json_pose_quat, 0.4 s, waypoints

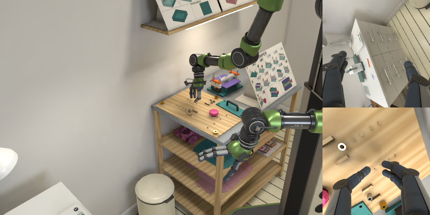R 342 -568 53, 16 -17 -97, 16 -97 19, 25, tips 0 -22 146, 12 21 146, -12 21 147. L 417 191 198, 76 -7 -65, -64 6 -76, 126, tips 0 75 145, 12 -74 147, -12 -74 147. Base. Camera 657 1027 996, -6 -85 -52, -99 10 -6
{"right": {"position": [0.342, -0.568, 0.053], "rotation": [0.092, 0.989, 0.090, 0.072], "gripper": 0.025, "thumb": [0.000, -0.022, 0.146], "index": [0.012, 0.021, 0.146], "middle": [-0.012, 0.021, 0.147]}, "left": {"position": [0.417, 0.191, 0.198], "rotation": [0.285, -0.613, 0.669, -0.310], "gripper": 0.126, "thumb": [0.000, 0.075, 0.145], "index": [0.012, -0.074, 0.147], "middle": [-0.012, -0.074, 0.147]}, "base": [0.000, 0.000, 0.000]}

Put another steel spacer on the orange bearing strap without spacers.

{"right": {"position": [0.379, -0.501, 0.072], "rotation": [0.081, 0.933, 0.348, 0.042], "index": [0.012, 0.020, 0.146], "middle": [-0.012, 0.020, 0.146]}}
